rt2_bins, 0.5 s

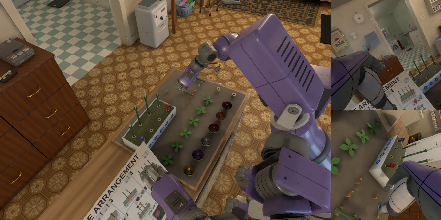R 545 -184 122, 43 -17 -89, 18 98 -11, 15, tips 15 26 124, 15 68 125, 6 43 74, -10 40 66. L 343 350 352, 40 -26 -88, -83 29 -47, 96, tips 15 12 123, 21 -106 124, 4 -106 125, -13 -107 122. Base. Camera 223 503 909, 33 -52 -78, -88 -46 -7

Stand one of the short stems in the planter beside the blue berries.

0 153 97 113 123 197 119 216 128 128 128 128 128 128 128 128 128 128 128 128 128 128 128 128 128 128 0 128 128 128 128 128 128 128 128 128 128 128 128 128 128 128
